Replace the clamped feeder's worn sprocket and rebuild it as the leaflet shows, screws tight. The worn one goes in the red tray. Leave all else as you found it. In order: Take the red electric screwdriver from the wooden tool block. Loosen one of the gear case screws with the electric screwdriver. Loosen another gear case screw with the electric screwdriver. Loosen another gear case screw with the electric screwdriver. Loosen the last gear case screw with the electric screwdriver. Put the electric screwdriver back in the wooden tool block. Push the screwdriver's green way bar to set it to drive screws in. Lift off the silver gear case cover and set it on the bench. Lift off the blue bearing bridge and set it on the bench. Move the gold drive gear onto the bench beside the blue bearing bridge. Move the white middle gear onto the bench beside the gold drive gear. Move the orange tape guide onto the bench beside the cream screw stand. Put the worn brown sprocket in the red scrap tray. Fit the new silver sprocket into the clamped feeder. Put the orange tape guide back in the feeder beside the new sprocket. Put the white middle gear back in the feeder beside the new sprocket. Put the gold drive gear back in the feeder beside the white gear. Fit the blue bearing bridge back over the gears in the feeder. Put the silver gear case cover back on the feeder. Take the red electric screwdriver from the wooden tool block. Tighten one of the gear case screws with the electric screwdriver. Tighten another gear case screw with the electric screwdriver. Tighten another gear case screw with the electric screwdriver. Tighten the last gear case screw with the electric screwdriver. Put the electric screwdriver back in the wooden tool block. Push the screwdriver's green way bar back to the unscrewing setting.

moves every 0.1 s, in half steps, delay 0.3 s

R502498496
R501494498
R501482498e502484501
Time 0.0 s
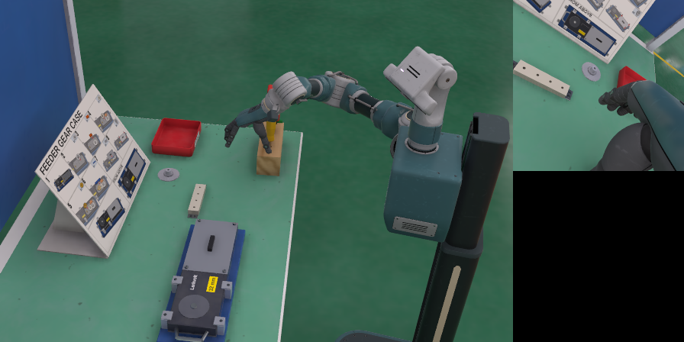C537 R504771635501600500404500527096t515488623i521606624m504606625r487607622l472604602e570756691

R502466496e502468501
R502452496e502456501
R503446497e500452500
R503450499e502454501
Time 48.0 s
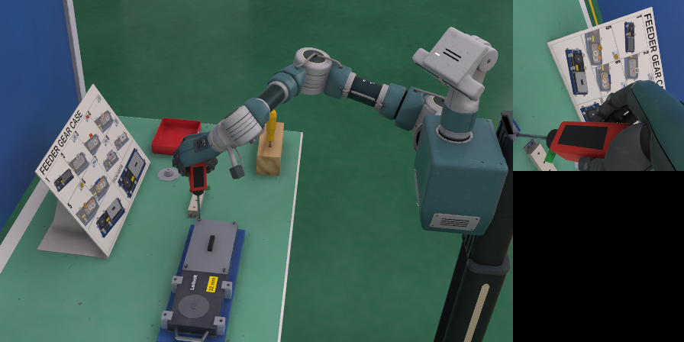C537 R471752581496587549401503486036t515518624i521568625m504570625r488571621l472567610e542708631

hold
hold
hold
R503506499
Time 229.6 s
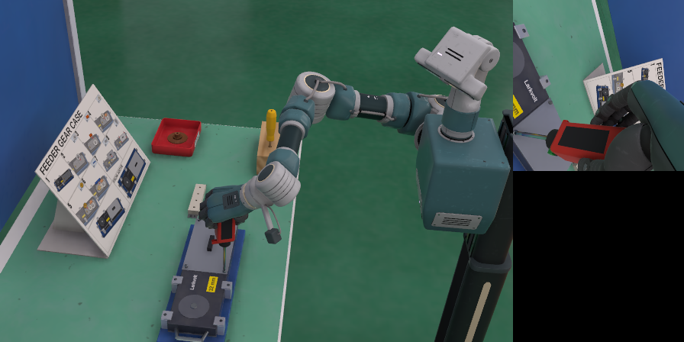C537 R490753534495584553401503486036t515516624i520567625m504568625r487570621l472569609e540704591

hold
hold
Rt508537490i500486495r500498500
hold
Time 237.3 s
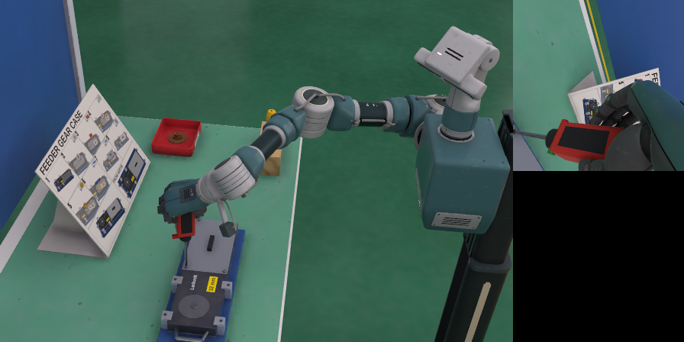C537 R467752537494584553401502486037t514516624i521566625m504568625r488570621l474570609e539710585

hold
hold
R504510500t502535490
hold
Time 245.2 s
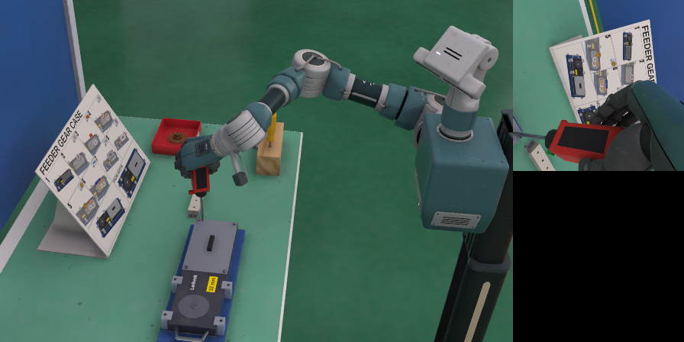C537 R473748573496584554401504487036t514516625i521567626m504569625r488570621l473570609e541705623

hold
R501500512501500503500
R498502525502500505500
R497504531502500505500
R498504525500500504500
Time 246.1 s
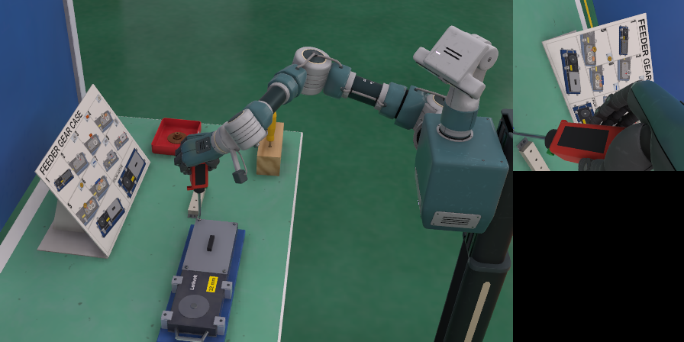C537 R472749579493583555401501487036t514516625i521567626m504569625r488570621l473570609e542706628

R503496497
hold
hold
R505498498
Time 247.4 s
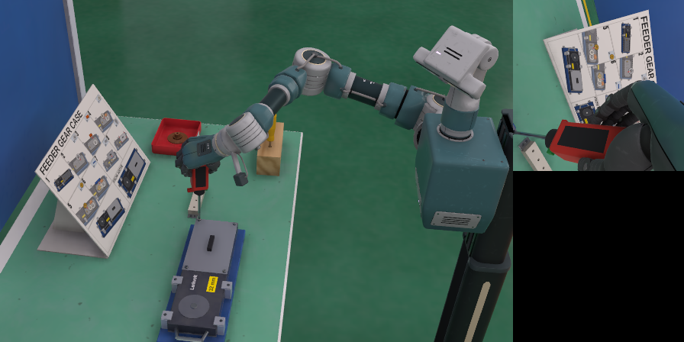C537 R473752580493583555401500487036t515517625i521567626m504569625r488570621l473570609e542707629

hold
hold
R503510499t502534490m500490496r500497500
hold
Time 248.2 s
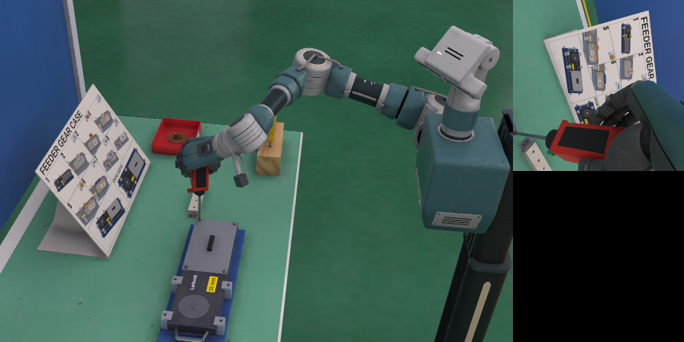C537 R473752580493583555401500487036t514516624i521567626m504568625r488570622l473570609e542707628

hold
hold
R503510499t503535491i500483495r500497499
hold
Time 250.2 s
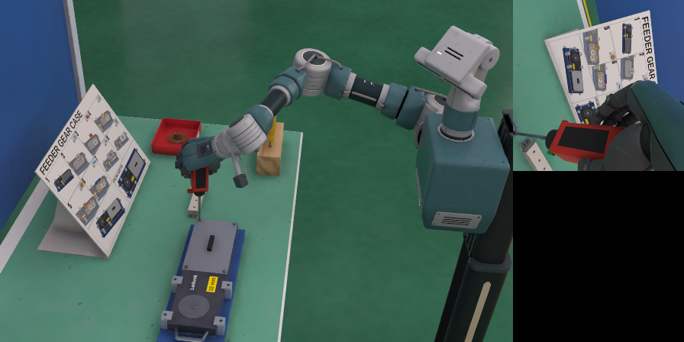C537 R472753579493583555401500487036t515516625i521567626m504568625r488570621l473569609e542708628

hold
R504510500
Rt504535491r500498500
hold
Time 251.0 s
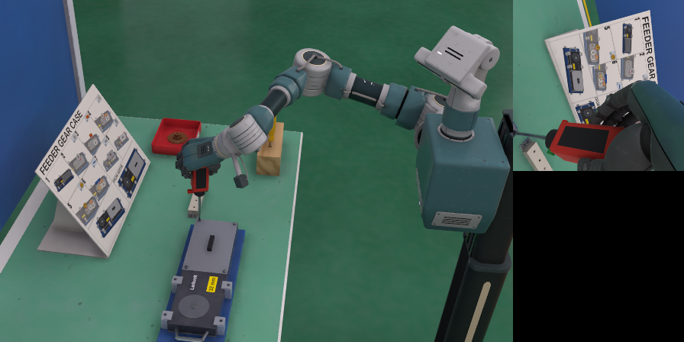C537 R473753580493583555401500487036t515516625i521567626m504568625r487570621l473569609e542708628

hold
hold
hold
hold
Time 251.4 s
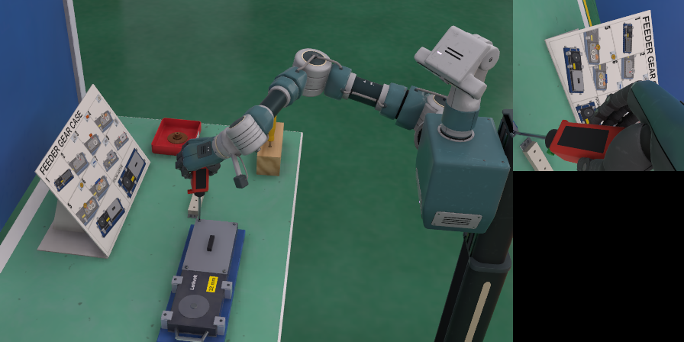C537 R473753580493583555401500487036t516516625i521567626m504568625r487570621l473569609e542708628

R502510501
hold
hold
hold
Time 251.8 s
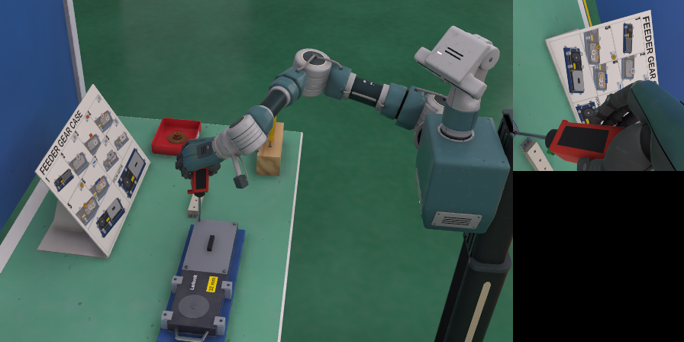C537 R473753580493583555401500487036t516516625i521567626m504568625r487570621l473569609e542708628

Rt507537490i499486495m500492497l500498500
hold
R505508504t511537490m500492498
hold
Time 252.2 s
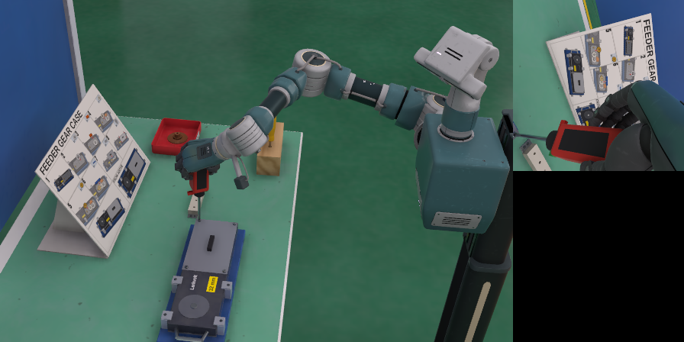C537 R472754579492583555401500485037t511514625i522564625m504568624r488571621l473571609e542708628

hold
Rt513538490l499497500
hold
hold
R504504502t514538489i499487496l500497500
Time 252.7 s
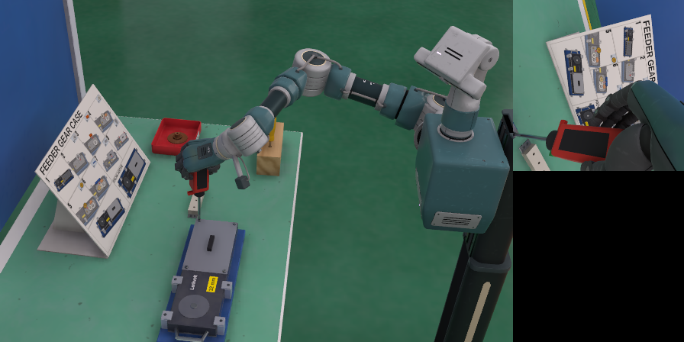C537 R472754579491583555401500484037t510514625i522564625m504568624r488571621l473571609e542708629

R504498502501504498500
R506496501501492498500
R508494501500480500500
R508492501500480500500
R507492499500484500500t510536489i498484495r500496499l500497500
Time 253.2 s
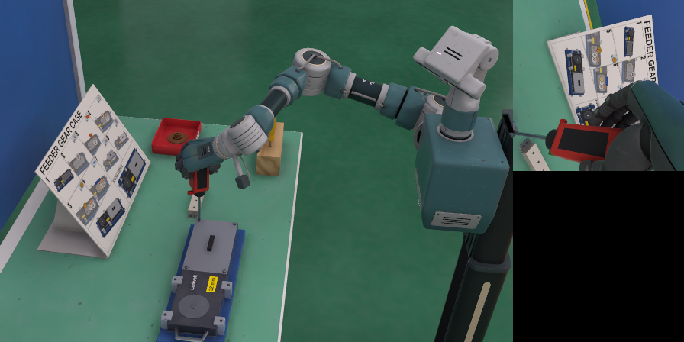C537 R472753580491583555402501482037t512515625i522565625m504568624r488571621l472570609e542708629

R505490498499488502500t507535490i498482495m500490497l500497500
R503490497499492502500
R503490497499494502500t504534491i499480494l501497500
R504490495501494503500
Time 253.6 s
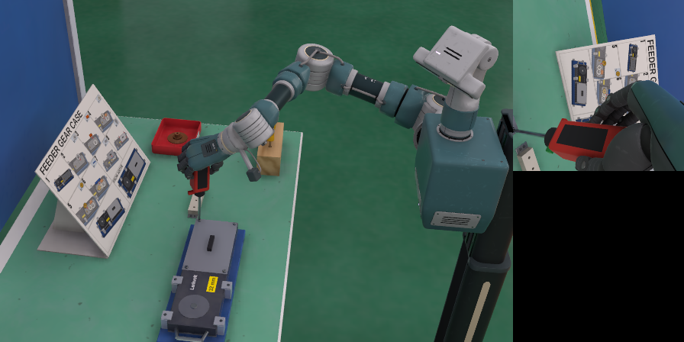C537 R473753580483583553406502467036t519517625i521568626m504569625r488570621l472569609e545707635

R504490495501492503500t502533490r500497499
R504490495499492502500
R504490495499492502500t500533490i500479493m500490496l502497499
R506492496501492503500
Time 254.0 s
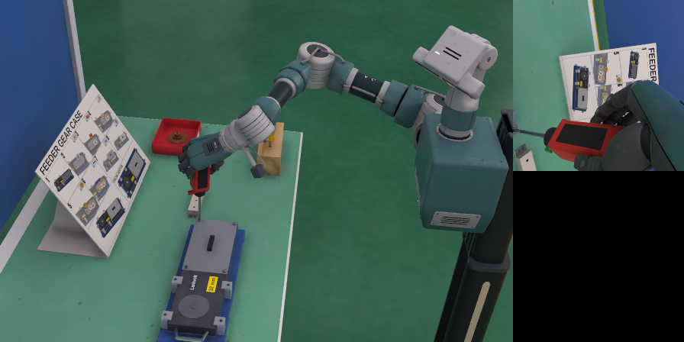C537 R474753580480583552408502461036t520517625i520568626m504569626r488569621l472568609e546707638

R505502498501492503500t497532491l500499500
R503500499499492502500
R503500499500494500500t496532491l499500500
hold
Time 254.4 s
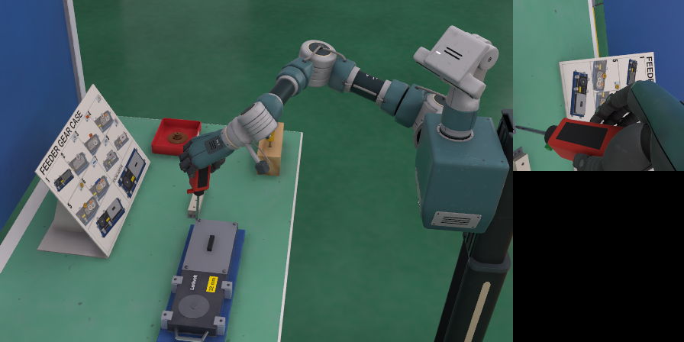C537 R474751580475583550411501455036t522518625i521569626m504568625r488568621l474565609e547707640

Rt495533491l501499500
hold
R503496497
R503488497t496533490
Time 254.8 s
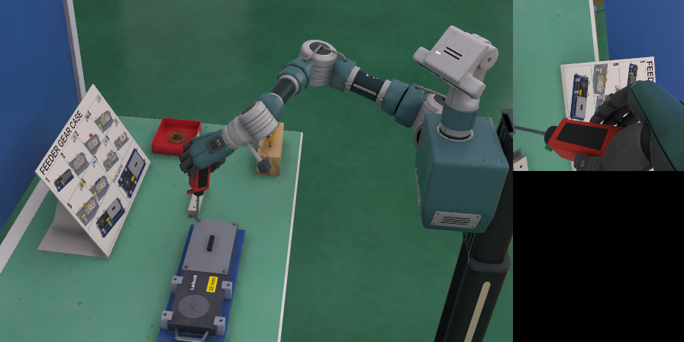C537 R474752580474583549412500452036t520518625i521569626m504568625r488568621l473566609e547707641

R503478499
R503464499
R504452502t496534490i499480493
R508436508500502500500
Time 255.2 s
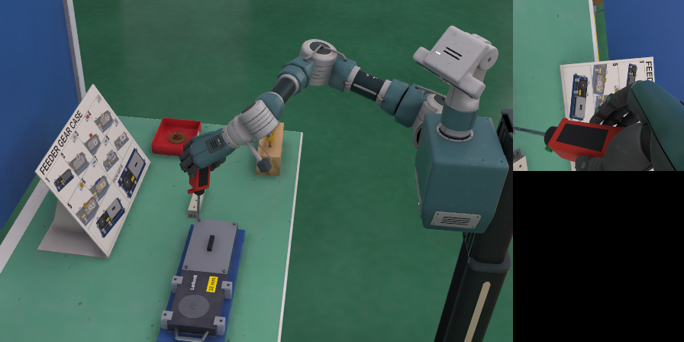C537 R474750580474583549412500452036t518517625i521568626m504568625r488569621l473567609e547707641

R512422518500506500500e512474507
R517410527500508500500
R520406535500510500500t495534490r501498500
R523402538502510501500
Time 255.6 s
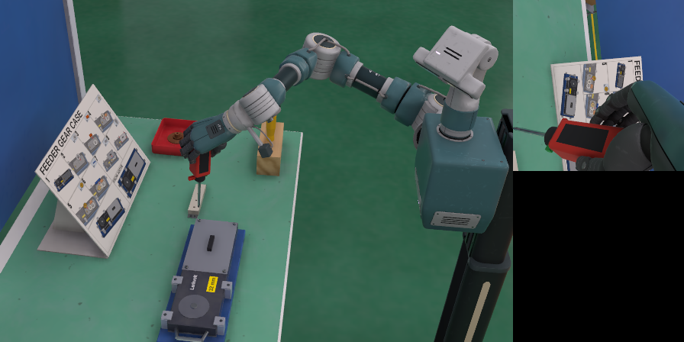C537 R475739582474583549412500453036t517517625i521568626m504568625r487569621l473567609e549703642

R524402541502510501500
R524406545500510500500
R527414553500510500500
R533424565501512498500
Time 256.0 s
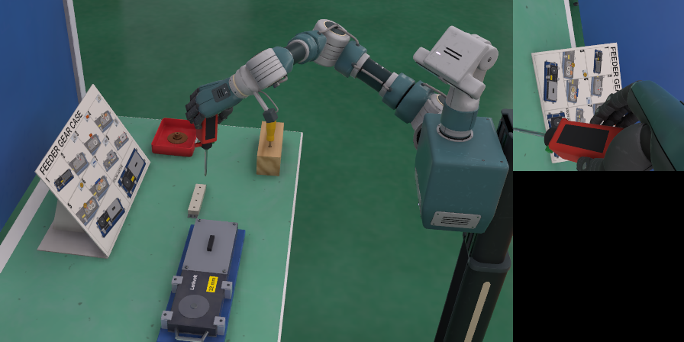C537 R479719590477583551409500459036t516517625i521567626m504569625r488569621l473568609e553694644

R538434573500516500500
R539448580502520501500
R541462586502524501500
R542474588500526500500
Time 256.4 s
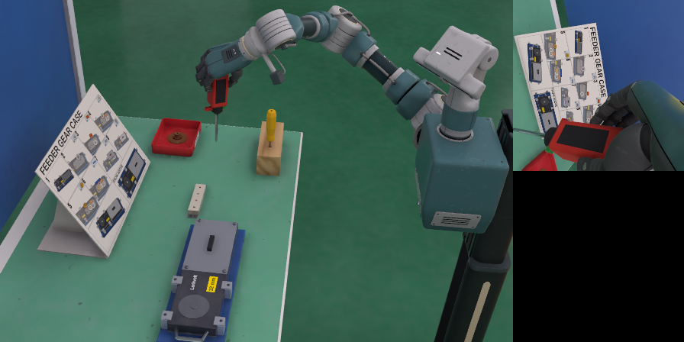C537 R485701604482584552406501467036t516517625i521567626m504569625r488569621l473568609e560687649

R541482590501526498500
R542490593503524499500e553496543
R543496591502522501500e559500545
R545500592500524500500e551514544
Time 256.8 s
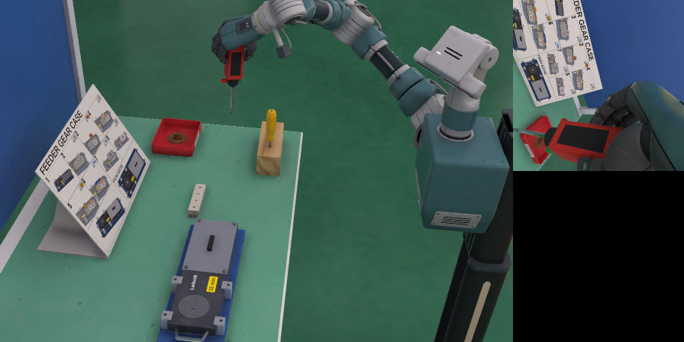C537 R494694624492584554401500485036t516517625i521567626m504569625r488569621l473568609e569685658

R543510591500526500500e543522541
R540522589500526500500
R539532585501524498500t496534490i500482494l501498499
R537546580501520498500
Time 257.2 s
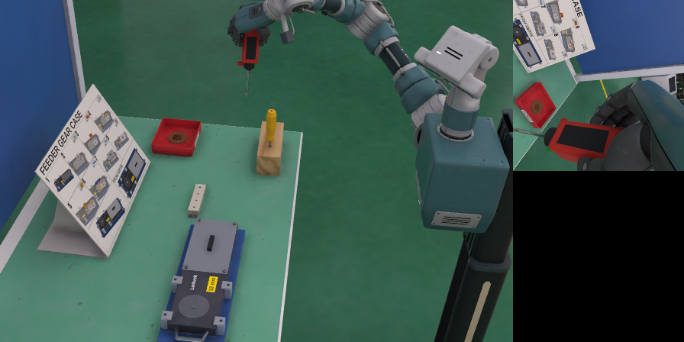C537 R504694645502584555400500503036t516517625i521567626m504569625r488569621l473568609e581686667

R536558572502514501500
R531572564502512501500
R526582555501512498500
R522588545501510498500
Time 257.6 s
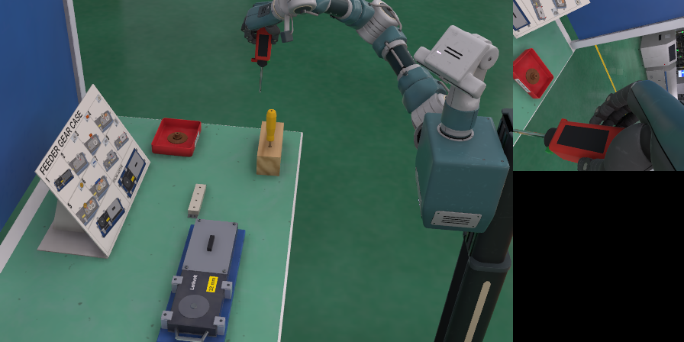C537 R512704664511584554402501519036t515517625i521567626m504569625r488570621l473569609e590694676

R520590539500508500500
R519588537500510500500
R518582534500510500500
R515568526502506501500
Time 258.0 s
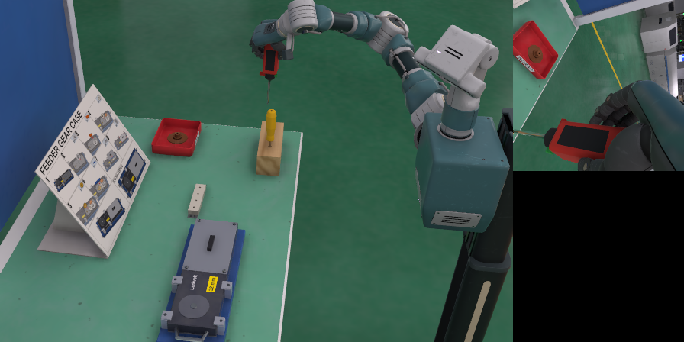C537 R518722676515583553404501527036t515516625i521567626m504569625r488570621l473569609e600705683

R511552516502504501500
R507534505500502500500l500498500
R503520499
R501506498
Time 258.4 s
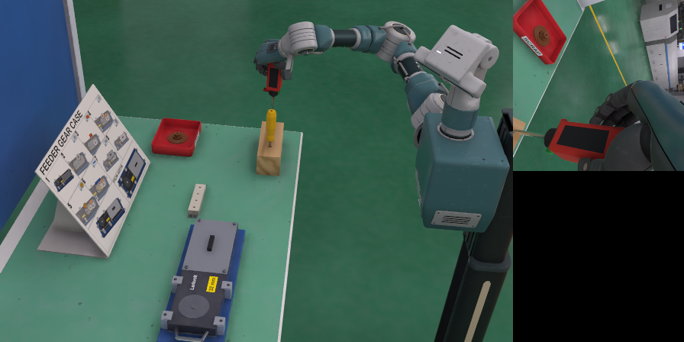C537 R521740683518583552405500532036t515516625i521567626m504569625r488570621l473569609e607714686

hold
R503496497
hold
R502498496
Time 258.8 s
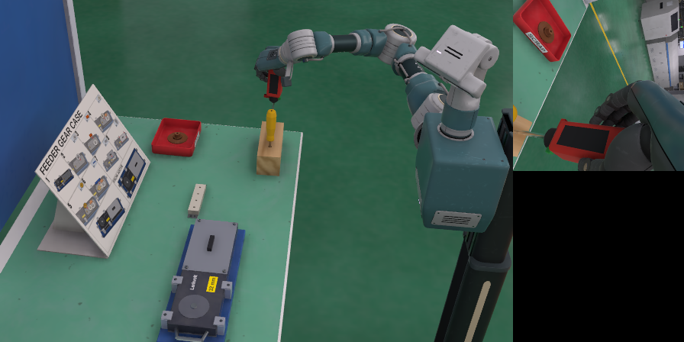C537 R521744684519583552406500533036t515517625i521567626m504569625r488570621l473569609e609715687

R501504494503498499500
R500510491503498497500
R499512488503498497500
R500512491503498497500
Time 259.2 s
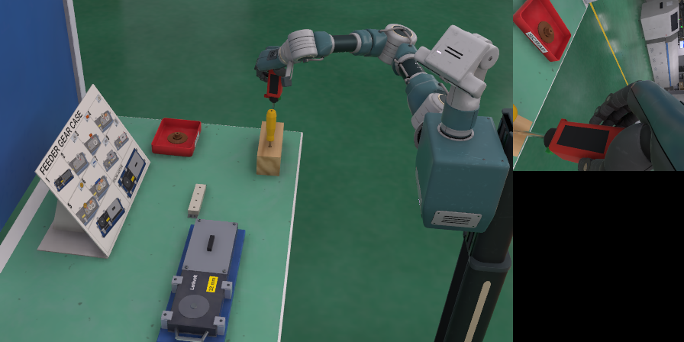C537 R521744684519583552406500533036t515517625i521567626m504569625r488570621l473569609e609716687

R501512494
R502512495
R502512496t498534490r500497499
R501512498
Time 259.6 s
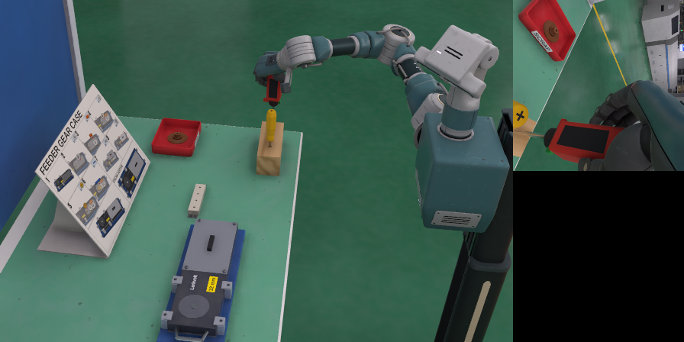C537 R521748683520582554405502532036t515517625i521567626m504569625r488570621l473569609e608716686

hold
hold
hold
hold
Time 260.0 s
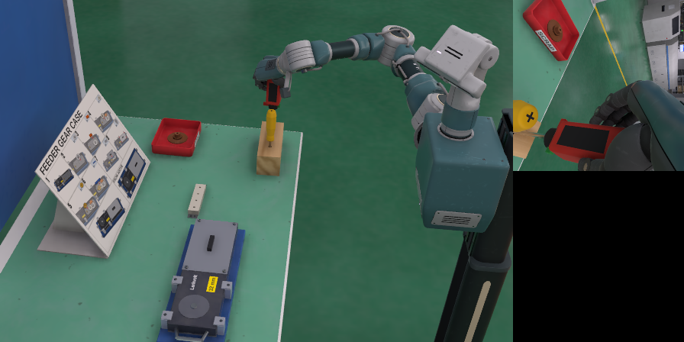C537 R521751683520582554405502531036t515516625i521567626m504569625r488570621l473569609e608717686

R503512497
R502528496
R502538496e506500501
R502540496
R503532497t499534490r500498500
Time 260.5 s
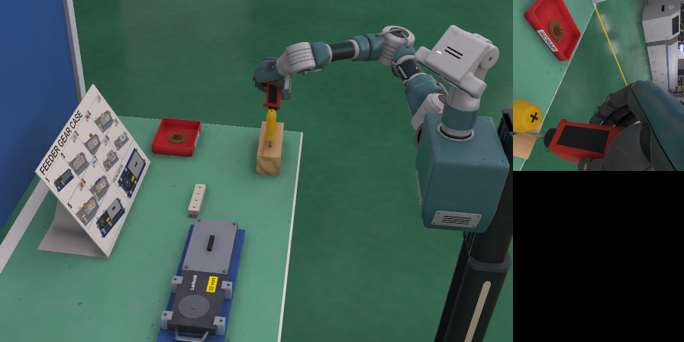C537 R521753683520582554405502532036t515516625i521567625m504569625r488570621l473569609e608717687

R503526497
R502518496
R502514496t499526494i499487496m501492497l500498500
R502508496t499509499i500495499m500497499r500499500l500499500
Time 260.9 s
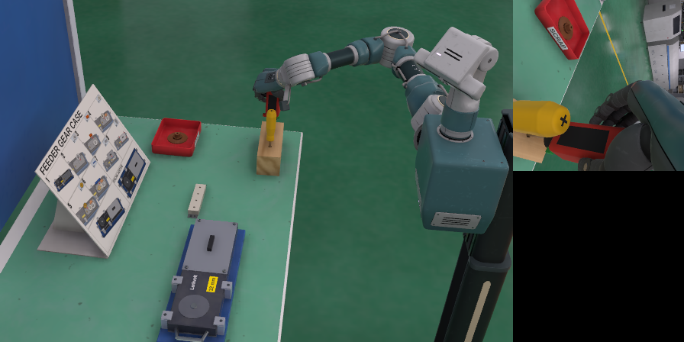C537 R521761683520582554405502532036t515517625i521567625m504569625r488570621l473569609e608718687

Rt500499500i500501500m500501500r500501500l500501500
Rt500499500i500501500r500502500l500502500
Rt499499500i500502500m500502500r500503500l500503500
Rt499499500i500502500m500502500r500503500l500503500
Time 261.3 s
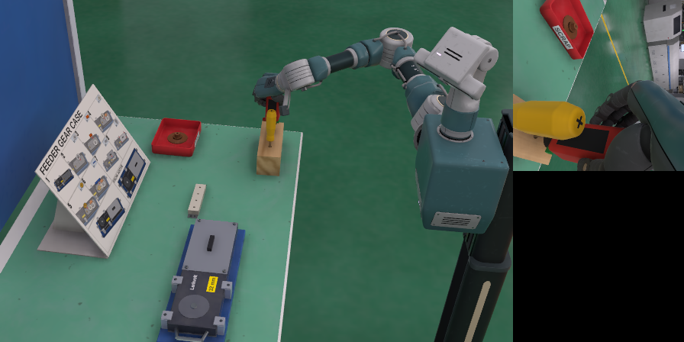C537 R521765683519582554405502531038t515515625i521568626m504569625r488570622l473569609e608718687

Rt499496500i500507500m500506500r500505500l500507500
Rt500494499i500512500m500511500r500510500l500511500
Rt500493500i500514500m500513500r500512500l500513500
Rt500497500
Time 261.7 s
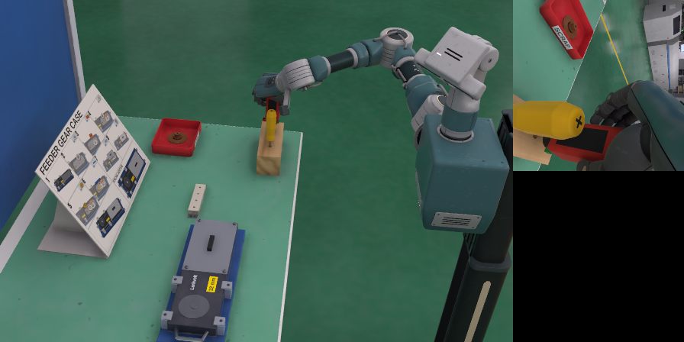C537 R521764682519582554405502531043t515513625i521570626m504572626r488574622l473573609e608718687

Rr500504500
Rt500501500l500501500
hold
hold
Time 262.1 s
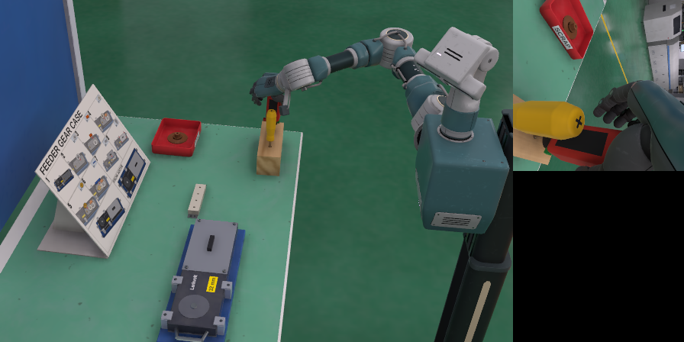C537 R521764683520582554405502531063t515507625i521585626m504585626r488586622l473587609e608718687

R503476497498500499500
R505452498496502498500
R504432500494506499500
R504426502493508497500
R493440506489510495500
R482462512485514494500
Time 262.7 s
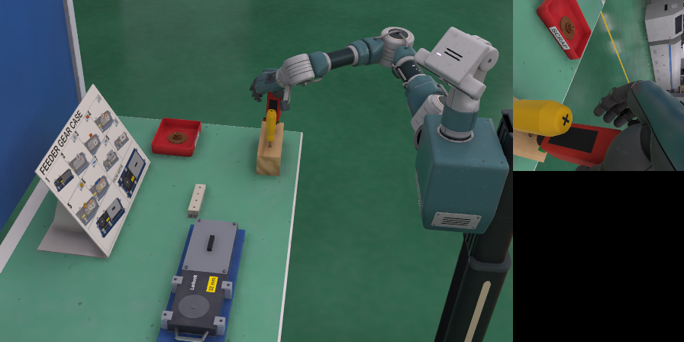C537 R521760682520582553405503532063t515508625i521585626m504586626r488586622l473587609e608718687

R468482519480520491500
R462494523475522491500
R458500525474522491500
R458500525475522491500
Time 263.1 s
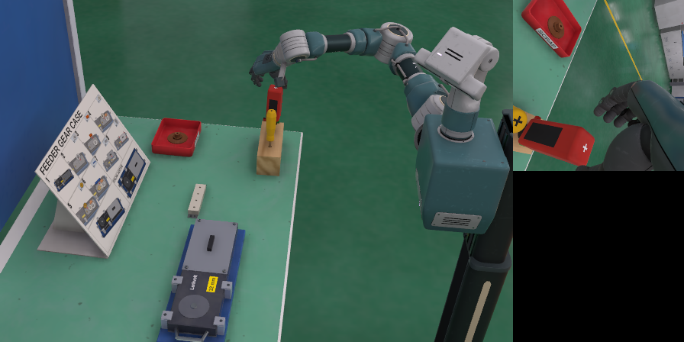C537 R519748684527586544408509539063t515508625i521585626m504586626r488586622l473587609e604714685

R457502525475524491500
R458504525475524491500
R464510523475524491500
R472514520475522491500
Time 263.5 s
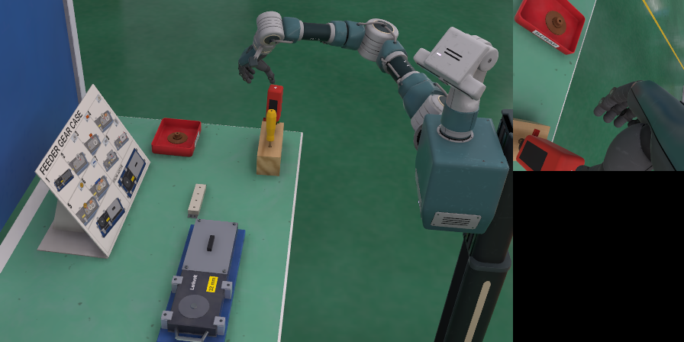C537 R511748689539590521417525551063t515508625i521585626m504586626r488586622l473587609e593710681

R480524515481516494500
R488536512490510498500
R500554504496506498500
R512568499
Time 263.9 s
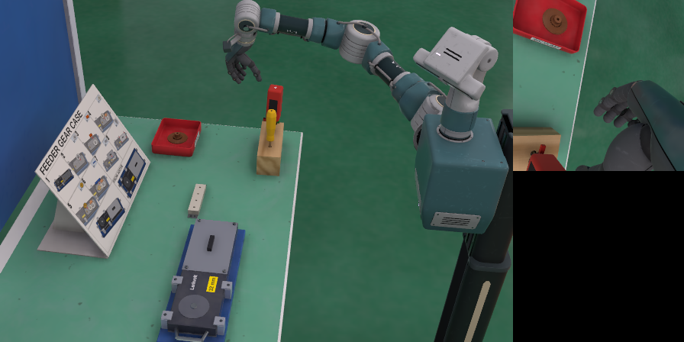C537 R502750693548588495430542558063t515508625i521585626m504586626r488586622l473587609e579708674

R518576495
R520576494
R518572493
R516566494
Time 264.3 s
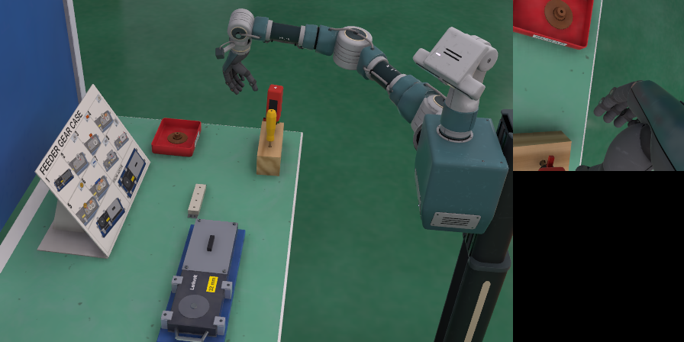C537 R501761695549586488434546559063t515508625i521585626m504586626r488586622l473587609e576713674

R513550495e508512506
R511532496
R511516496
R511510494
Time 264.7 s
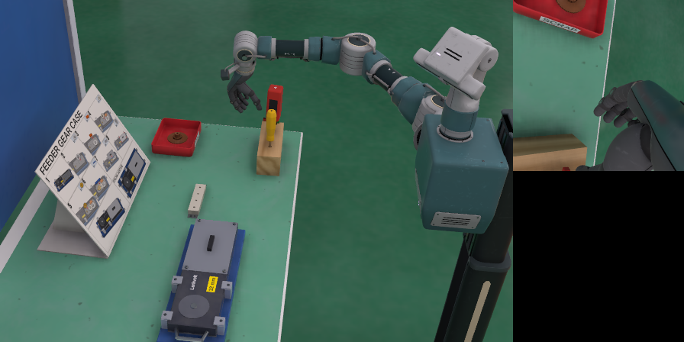C537 R505778694549586488434546559063t515508625i521585626m504586626r488586622l473587609e580719677

R511506494
R512506497t501501500
R514508497
R514510497
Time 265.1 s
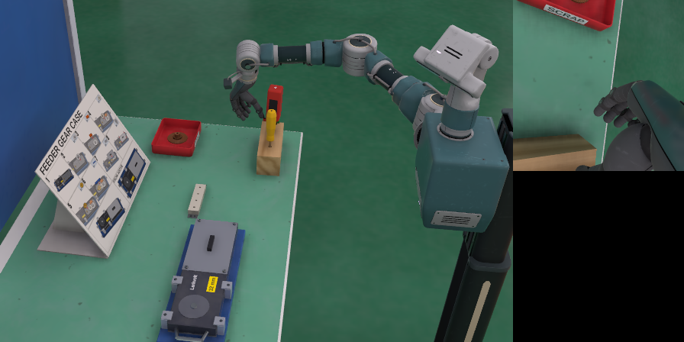C537 R507783693549586488434546559063t514507625i521585626m504586626r488586622l473587609e582720678

R512508497t501504500
R515512496
hold
Rt502503500
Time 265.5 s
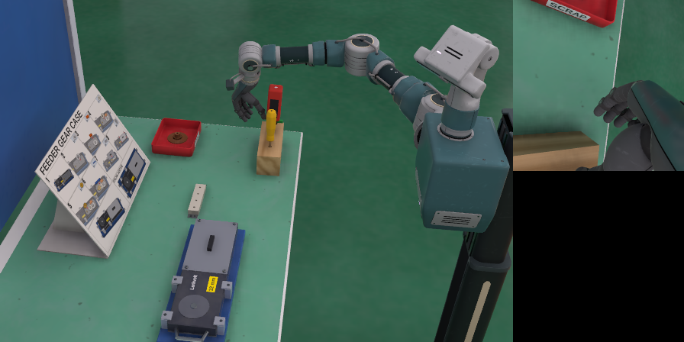C537 R508783693549586488434546559064t515506624i521585626m504586626r488586622l473587609e584720679

hold
hold
R504500500t502504501
R497490501
R490476502
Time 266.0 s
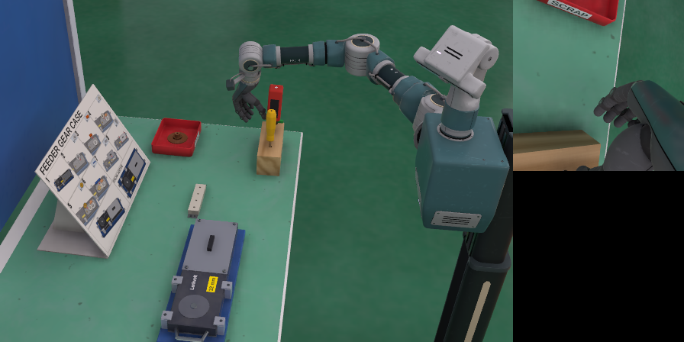C537 R509783693550586487434547559063t514507624i521585626m504586626r488586622l473587609e584720679

R487462501t500501500
R485442500t499498500
R480424502
R477406503t499498500
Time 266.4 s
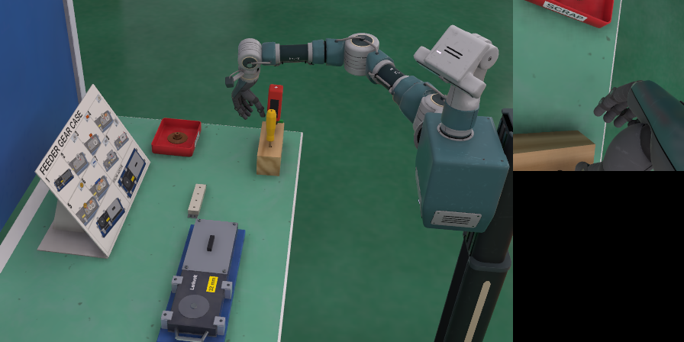C537 R508780694549586488434546559059t516511625i521585626m504586626r488586622l473587609e583720679

R477402503
R487412499
R499428493502498501500
R511450490508490506500
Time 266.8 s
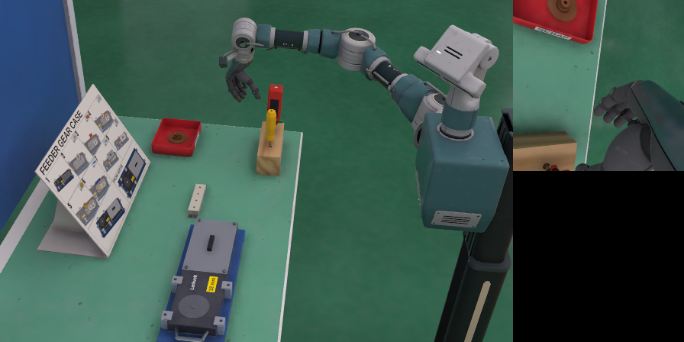C537 R502763695549586488434546559061t515509625i521585626m504586626r488586622l473587609e579715676

R520470485518482510500
R530482481520476513500
R535488476522474514500
R538492473522476514500
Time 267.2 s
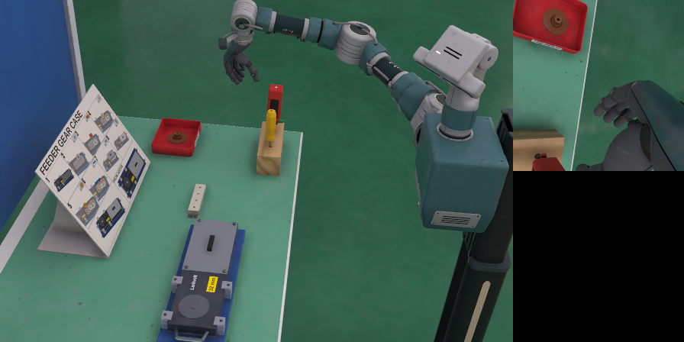C537 R502750694547588494429541557062t515509625i521585626m504586626r488586622l473587609e578709674

R541494472523476512500
R542494473523474512500
R544496474520474513500
R546496474520474513500
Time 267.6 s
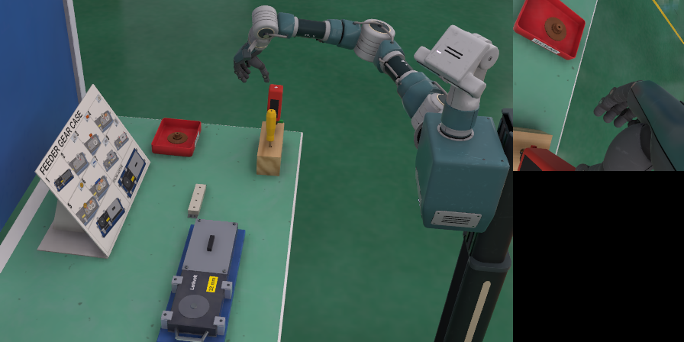C537 R509748690536592518416524549062t515509625i521585626m504586626r488586622l473587609e591710681

R543496475520476513500
R536498477518480510500
R528498482514484508500
R516500489507492503500
